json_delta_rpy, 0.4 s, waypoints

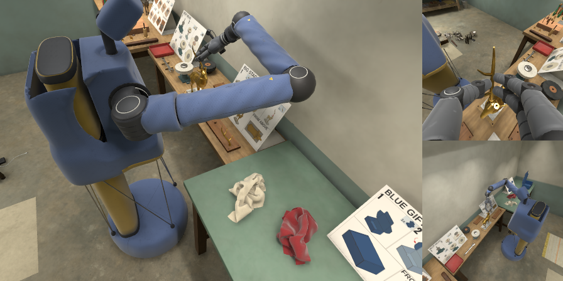R 483 229 1108, -52 52 -68, 69 73 3, 1, tips 0 -13 175, 15 10 177, -15 11 178. Base. Camera 59 -950 1773, 27 63 -72, 93 -37 2

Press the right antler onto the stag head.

{"arm": {"position": {"x": 0.0, "y": 0.0, "z": -6.0}, "rotation": {"roll": -0.5, "pitch": 0.1, "yaw": 0.5}, "grip": 0.00, "thumb": {"thumb_x": 0.0, "thumb_y": 28.7, "thumb_z": -16.0}, "index": {"index_x": 0.0, "index_y": -22.1, "index_z": -11.1}, "middle": {"middle_x": 0.0, "middle_y": -23.9, "middle_z": -12.1}}, "base": {"forward": 0.3, "left": -0.4, "turn_left": 0.0}}
